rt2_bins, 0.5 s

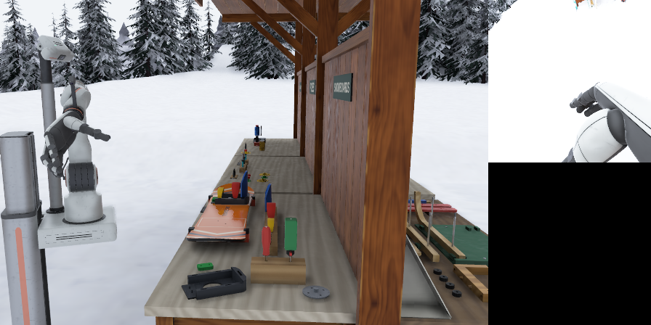R 88 -511 493, 52 -75 -41, -84 -36 -41, 136, tips 21 -15 175, 30 148 177, 6 149 178, -18 150 173, -40 147 146. Base. Camera 159 -1891 677, 30 94 -17, 95 -30 0

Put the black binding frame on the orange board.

0 130 126 127 128 128 128 0 128 128 128 128 128 128 128 128 128 128 128 128 128 128 128 192 66 128
